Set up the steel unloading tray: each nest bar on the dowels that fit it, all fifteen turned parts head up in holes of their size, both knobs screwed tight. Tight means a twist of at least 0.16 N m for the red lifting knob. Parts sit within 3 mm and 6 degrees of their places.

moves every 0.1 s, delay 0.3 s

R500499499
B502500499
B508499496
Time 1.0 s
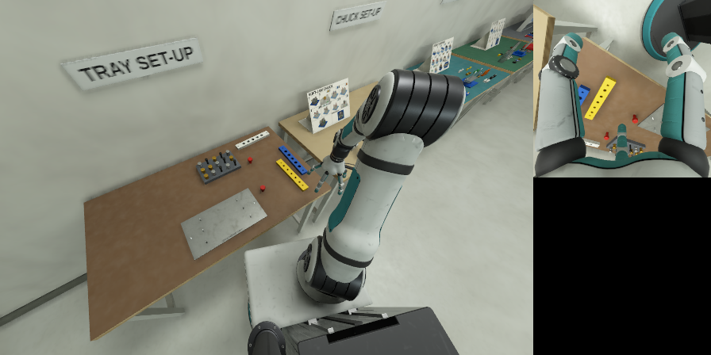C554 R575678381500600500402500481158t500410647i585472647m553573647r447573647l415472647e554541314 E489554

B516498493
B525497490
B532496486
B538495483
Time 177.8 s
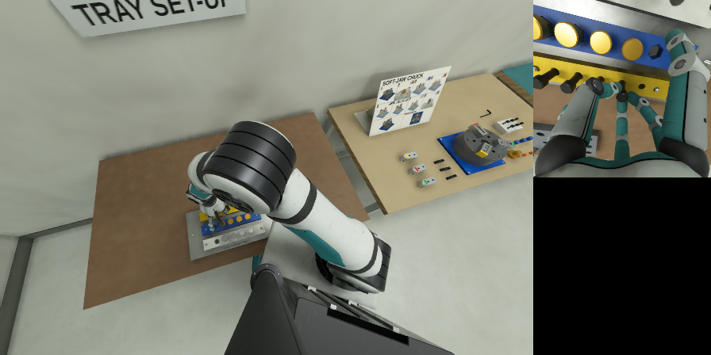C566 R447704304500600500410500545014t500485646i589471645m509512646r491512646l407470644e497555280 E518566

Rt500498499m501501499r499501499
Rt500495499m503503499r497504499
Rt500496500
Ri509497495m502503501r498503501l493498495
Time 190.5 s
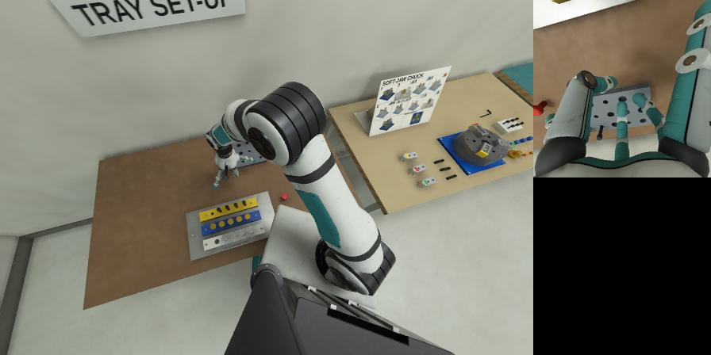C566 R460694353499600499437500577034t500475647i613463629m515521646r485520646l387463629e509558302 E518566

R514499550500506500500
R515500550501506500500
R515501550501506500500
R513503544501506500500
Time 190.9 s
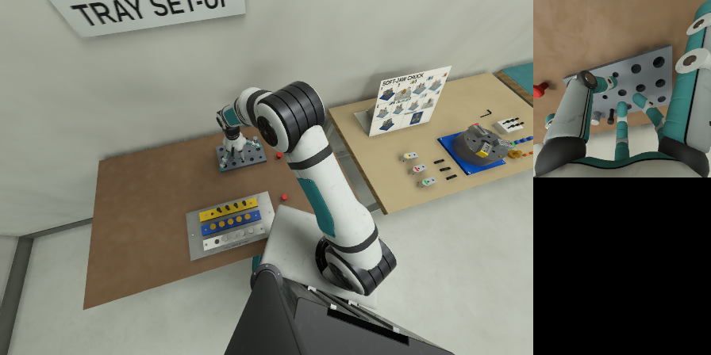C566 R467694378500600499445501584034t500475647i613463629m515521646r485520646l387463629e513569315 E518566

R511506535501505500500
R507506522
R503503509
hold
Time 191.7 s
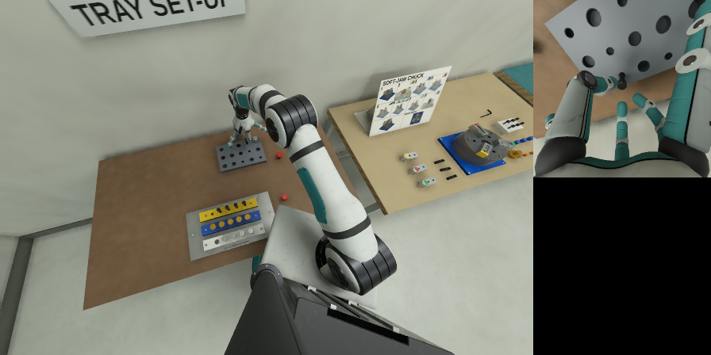C566 R474697403500600500454500589034t500475647i613463629m515521646r485520646l387463629e516583325 E518566

R500498497
hold
hold
R501499499
hold
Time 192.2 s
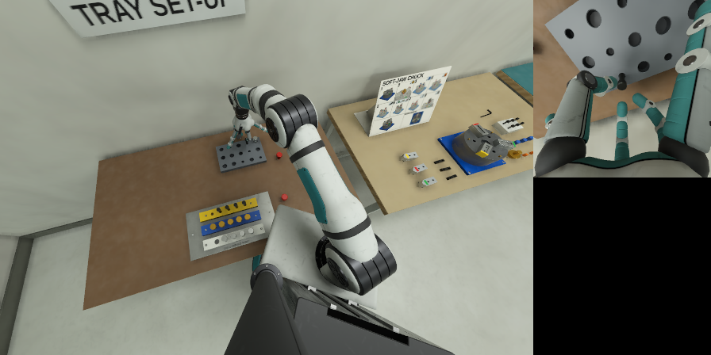C566 R474697403500600500454500589034t500475647i613463629m515521646r485520646l387463629e516583325 E518566

R501506499t500503500m498498500r501498500
R501520499t500503499m499498500r501499500
R502523499t500509496i498501502m495494497r504494497l502501502
R501512500t500502500i500501500m499499500r501499500l500501500
Rt500503502m498497501r502497501l500500499
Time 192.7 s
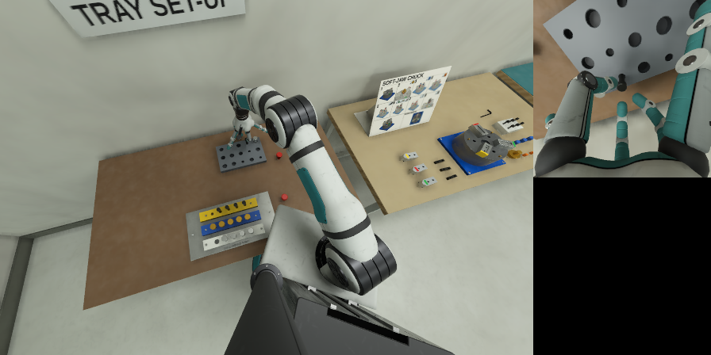C566 R474699403500600500454500589032t500476646i613463629m514520646r486520646l387463629e516584325 E518566

R501499498t500504502i501500499m497496502r503496502l499499499
R501500498t500504501i501499499m498497501r502497501l499499499
R501500499t500505500m497495500r503496500
Rt500506497i499500501m497495497r503495497
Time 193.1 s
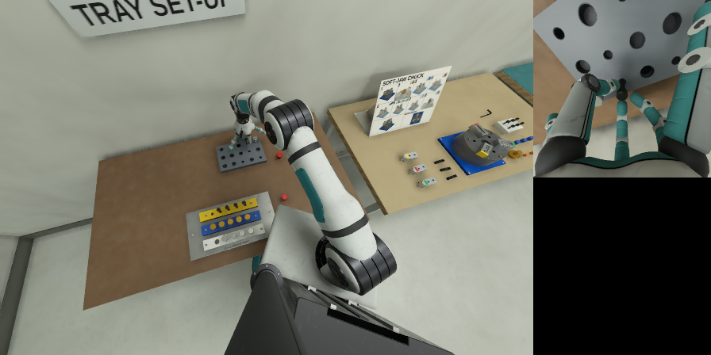C566 R474705403500600500454500589022t500482647i612464630m512516647r488516647l388464629e515588326 E518566

Rt500514492i496501503m492489493r508489493l503501503
R500492498t500517489i494502505m490487490r510487491l505502505
R500481498i494502505m491488492r509488492l507503506
R497475488500498500500i494502505m491488492l507503506
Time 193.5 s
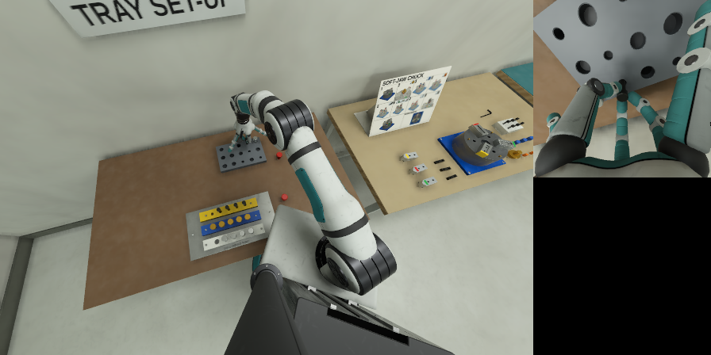C566 R474705403500600500454500589014t500486646i611464630m509512646r491512646l389464631e515588326 E518566

R491478470500495500500i494502505m491488491r509488491l506502505
R485484456500492500500i494502504l505501504
R483490450500491500500i494502504
R482495449500491500500t500516490i494502504m490488491
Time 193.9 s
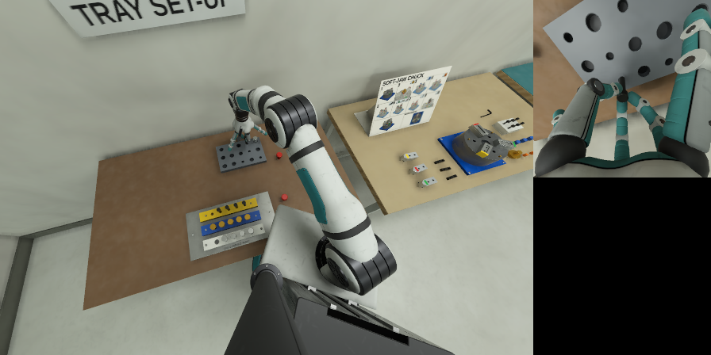C566 R473698400500600500452500588013t500487646i605466636m509512646r491512646l396467637e516583324 E518566

R483497449500491500500i493502504m490487491r510488491
R483498449499490500500i493502504
R483498449499490500500
R483498450500490500500i496502502
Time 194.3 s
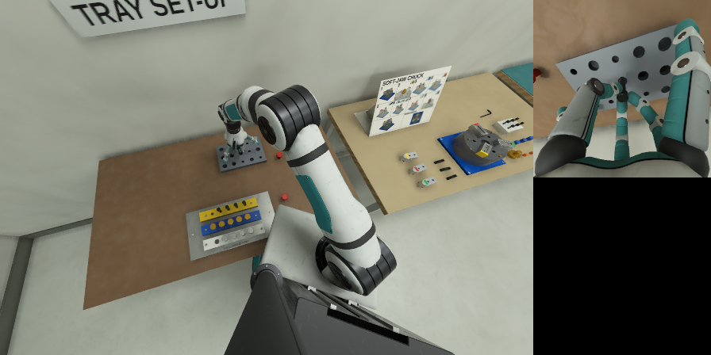C566 R465695379500600501441499580012t500487646i598468641m509512646r491512646l401468641e512569315 E518566

R483498449500491500500
R483499449499491500500
R482499449499490500500
R482499450499490500500
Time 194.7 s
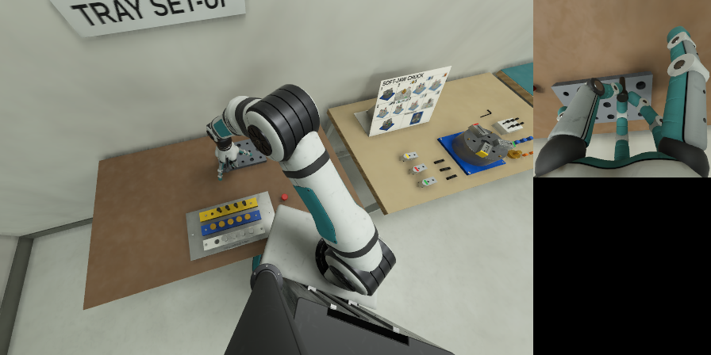C566 R457694358500600501429499571012t500487646i591470644m509512646r491512646l402468641e508561304 E518566

R483498450500490500500
R483499449500491500500
R483499449500491501500
R483500450499490500500
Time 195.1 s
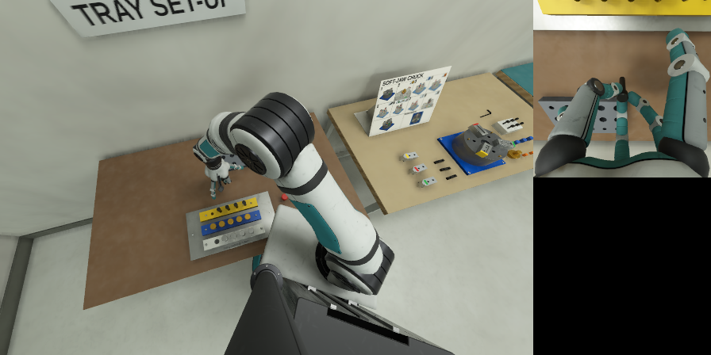C566 R448695333500600500419500558012t500487646i590471645m509512646r491512646l402468641e503556292 E518566

R483501451499490500500
R485503456499492500500
R489506466500494501500
R494506479500496501500i499500501m490488491
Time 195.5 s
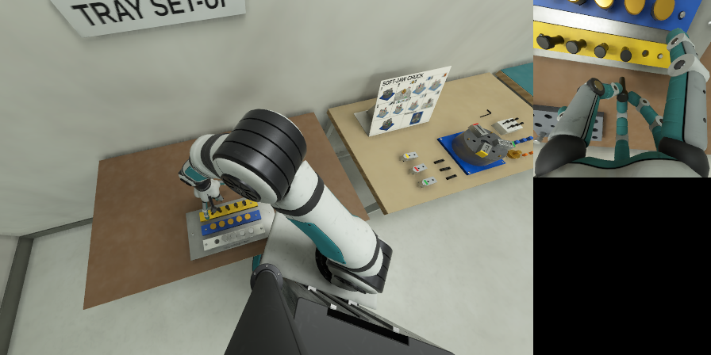C566 R441695314500600500412500547012t500487646i590471645m509512646r491512646l402468641e500554284 E518566

R498502491
R500499498499500500500
hold
hold
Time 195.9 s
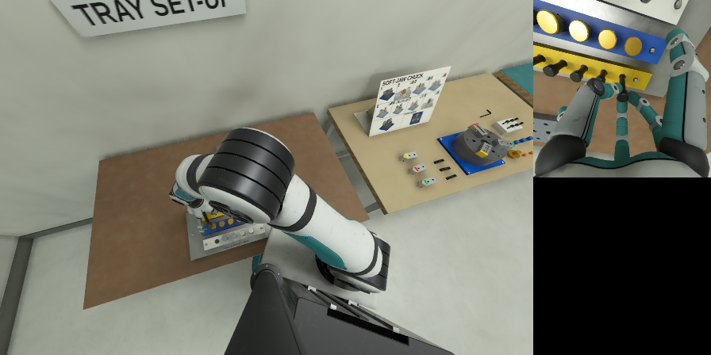C566 R437697302500600501408500540012t500487646i590471645m509512646r491512646l402468641e496555277 E518566

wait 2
R502499501
R502499502
R501499501
hold
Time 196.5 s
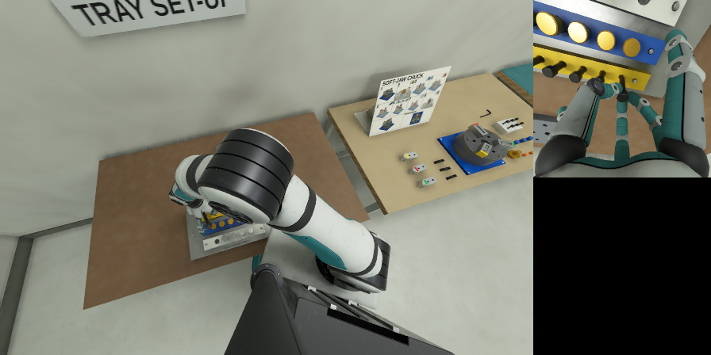C566 R437697301500600500408500540012t500487646i590471646m509512646r491512646l402468641e496555277 E518566

hold
R501500500
R501502500
R501503500
R501504500
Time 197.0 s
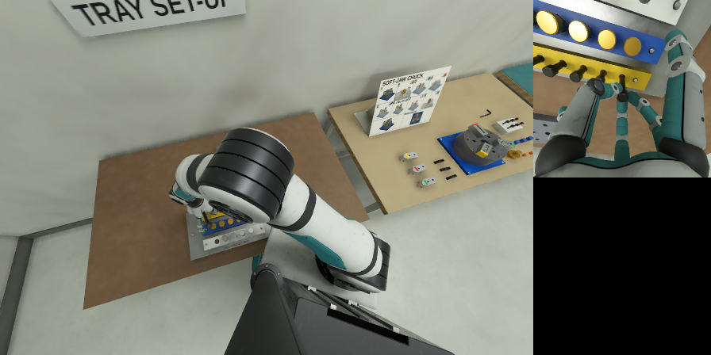C566 R437697302500600500408500540012t500487646i590471646m509512646r491512646l402468641e496555277 E518566

R502504499
R502504499
R501504500
R501504500
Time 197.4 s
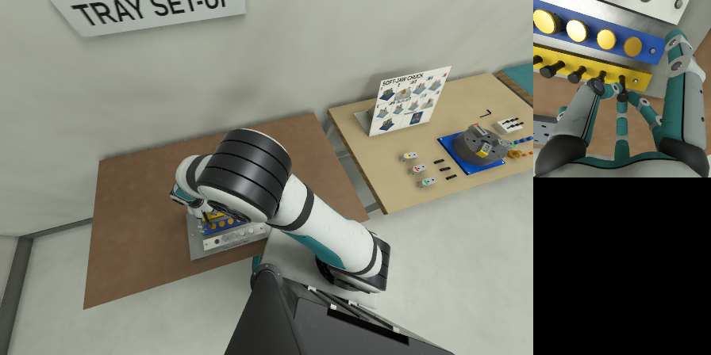C566 R437699302500600500408500540012t500487646i590471646m509512646r491512646l402468641e495556278 E518566

R501504500
R501504500
R501504500
R501504500
